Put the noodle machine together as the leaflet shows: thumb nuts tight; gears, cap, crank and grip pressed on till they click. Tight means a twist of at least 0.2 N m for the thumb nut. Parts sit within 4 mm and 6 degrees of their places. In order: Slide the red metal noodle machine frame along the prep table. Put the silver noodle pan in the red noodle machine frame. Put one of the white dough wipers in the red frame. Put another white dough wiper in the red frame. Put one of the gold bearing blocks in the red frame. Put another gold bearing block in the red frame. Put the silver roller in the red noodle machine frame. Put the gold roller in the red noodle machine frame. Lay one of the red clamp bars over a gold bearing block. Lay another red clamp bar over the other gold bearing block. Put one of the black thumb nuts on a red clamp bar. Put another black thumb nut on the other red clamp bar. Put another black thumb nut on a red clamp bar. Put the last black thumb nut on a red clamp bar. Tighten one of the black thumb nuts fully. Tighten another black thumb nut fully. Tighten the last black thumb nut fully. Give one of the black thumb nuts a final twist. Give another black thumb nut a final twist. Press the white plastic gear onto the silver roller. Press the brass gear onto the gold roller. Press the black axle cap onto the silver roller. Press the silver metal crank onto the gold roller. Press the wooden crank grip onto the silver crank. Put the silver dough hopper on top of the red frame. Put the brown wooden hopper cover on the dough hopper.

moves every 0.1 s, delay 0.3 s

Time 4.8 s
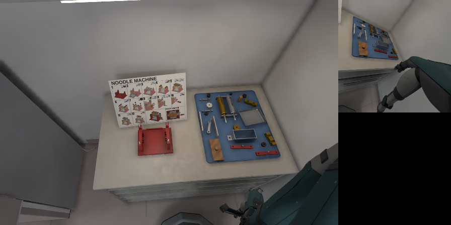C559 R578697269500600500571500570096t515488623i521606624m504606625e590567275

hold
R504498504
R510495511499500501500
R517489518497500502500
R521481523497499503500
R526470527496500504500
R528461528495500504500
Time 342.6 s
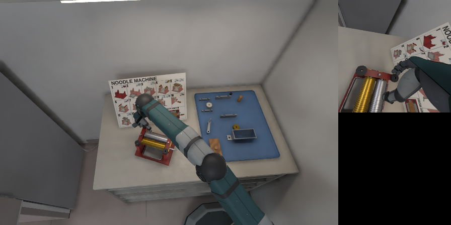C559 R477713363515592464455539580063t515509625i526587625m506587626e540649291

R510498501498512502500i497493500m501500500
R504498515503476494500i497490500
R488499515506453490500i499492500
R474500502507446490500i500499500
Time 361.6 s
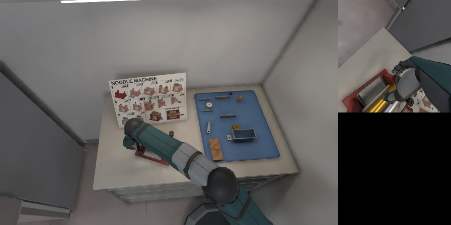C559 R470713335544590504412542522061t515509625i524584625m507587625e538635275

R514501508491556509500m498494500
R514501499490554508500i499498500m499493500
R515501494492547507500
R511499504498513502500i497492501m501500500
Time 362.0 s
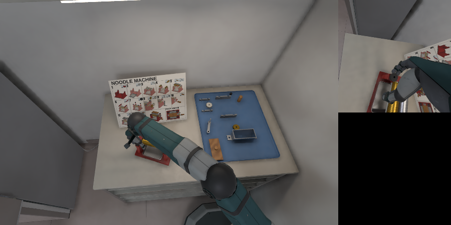C559 R469713339520592466444539573063t515509625i525587625m507587625e541634277

R503498515504477495500i497490501m500502500
R486499513507454491500i498491500m500503500
R474500499508446491500i500499500
R477500481509443492500i501502500
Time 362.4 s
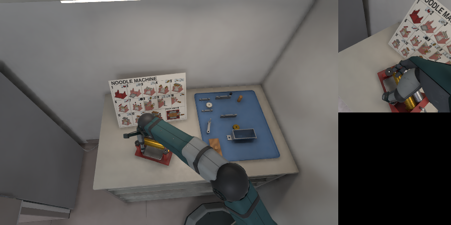C559 R473713339499590457473541587060t515509625i524586626m506582625e544632277

R489500471509443492500
R507501479509446492500
R518502493508456493500
R510502505502491498500
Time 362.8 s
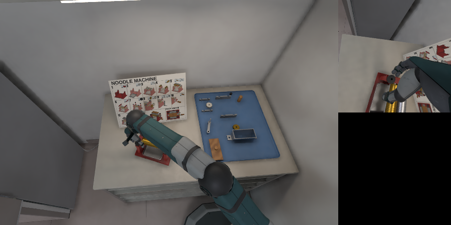C559 R466713338536592483423540549059t515509625i523583626m506584625e537637276

R497501510495529504500
R496501514491550507500m499496500
R504501514491555508500
R510500511491556509500m499495500
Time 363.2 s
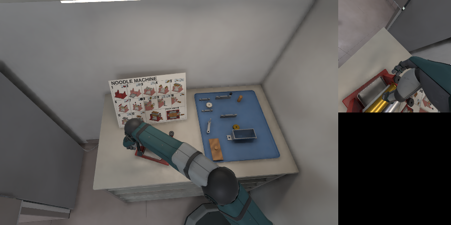C559 R470713336544590504412542521061t515509625i524584626m507587625e538635275

R513501508491556509500m499493500
R515501499491554508500
R515501494492546507500m499495499
R511499503498513502500i498493500m500501500
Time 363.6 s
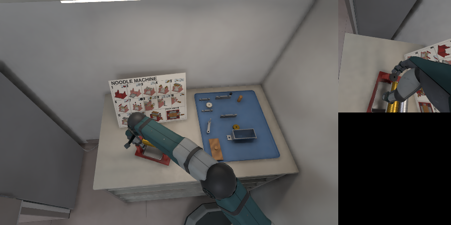C559 R469713339520592466444539573062t515509625i525587626m507587626e541634277

R503498515504477495500i498490500
R486499513507454491500i499491500
R474500502507450491500i500499500m500502500
R479500495505466495500i501502500m500501500
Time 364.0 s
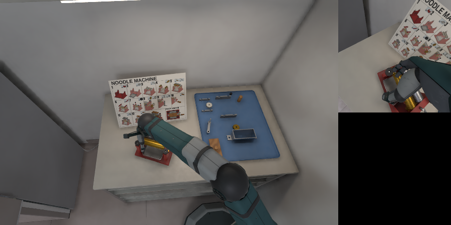C559 R473713340504591458467541585059t515509625i523584625m506583625e544632277

hold
R500499500501498500500
Ri500501500
R499500500500500500500
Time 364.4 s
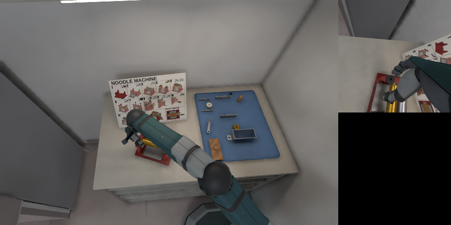C559 R466713341529592472434540563059t515509625i524583625m506584625e537639280

hold
R500499497501496500500
R497500485504477497500
R497500474507457494500
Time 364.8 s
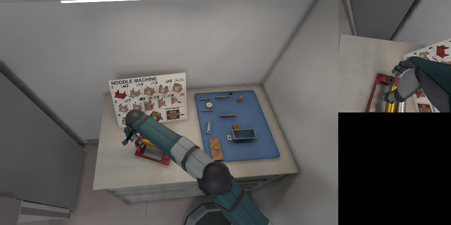C559 R467713341529592473433540563060t515509625i524584625m506584625e537639280

R508502480508449492500
R518502494508456493500
R511502505501491498500
R497501510495529504500
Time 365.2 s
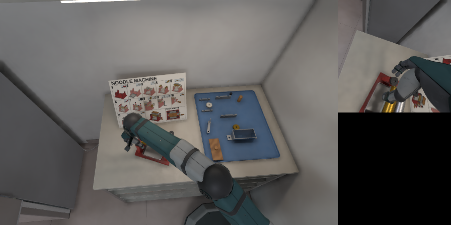C559 R466713335541591494415540534060t515509625i524584625m506584625e537635275

R496502513491550507500
R504501514490555508500m499496500
R510500511491556508500
R513501508491556509500m498493500
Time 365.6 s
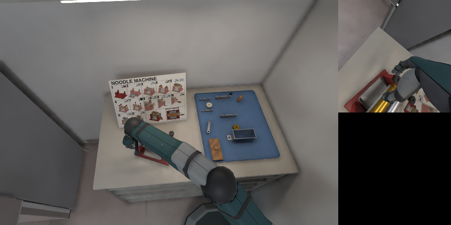C559 R468714336541591493416540535061t515509625i524584625m507587625e538636276

R515501499491554509500m498493499
R515501494492546507500i498495500m499495499
R510499504497513501500i498492501m500501500
R502499516504477495500i498489501
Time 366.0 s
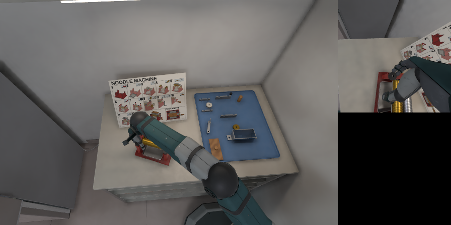C559 R470714338504591458465541584062t515509625i526590625m506583625e543632277

R486499513507454492500m501503501
R475499499508446491500i500499500
R476500480509443491500i500502500
R488501471509443492500
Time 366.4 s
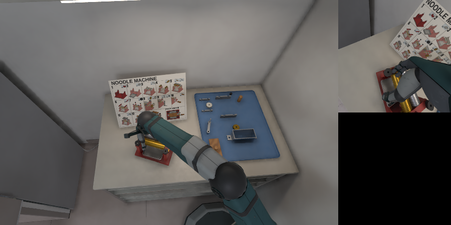C559 R472713342509591460460540582058t515509625i523582626m506582625e541635279

R507501479509446492500i500502500
R519502494508456493500
R510502505502491499500
R497501509495529504500
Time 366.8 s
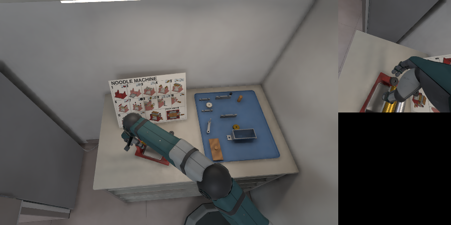C559 R466713335541591494415541534059t515509625i523583626m506584626e537635275

R496501513491550507500m499496500
R503501514490555508500m498496499
R510500512491556509500m498495499
R514501508491556509500
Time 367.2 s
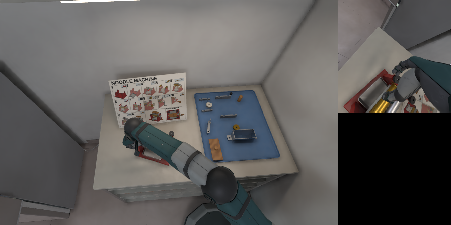C559 R468714336541591493416541535061t515509625i523584626m508587626e538636276

R515501499491554508500m499494500
R515501494492546507500i499495500
R510499504498513501500i498492500m501501500
R502498515504477495500i499490500m501502500
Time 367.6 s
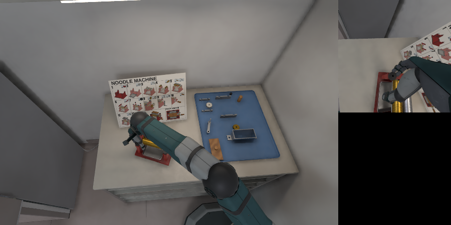C559 R470714338505591458465541584062t515509625i525591625m506583625e543632277

R486499513507454492500i499492500
R475500499508446491500i500499500
R477500481509443491500i500502500
R488500472509443492500
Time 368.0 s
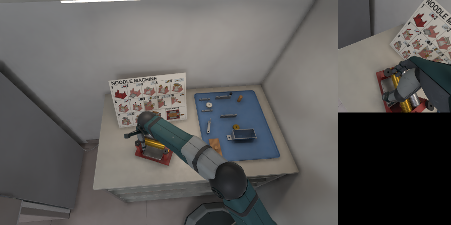C559 R471713342514591462453540579058t515509625i523582625m506583625e541635279

R507500479509446492500
R518502493508456493500
R510502505502492499500
R497502510495529504500
